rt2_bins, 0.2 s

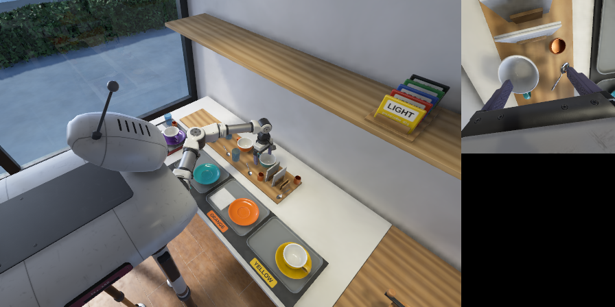R 845 86 121, 0 -10 -99, -100 -4 0, 110. Base. Camera 88 -490 1123, 46 52 -72, 76 -65 1

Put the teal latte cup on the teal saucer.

0 154 128 127 140 130 128 0 128 128 128
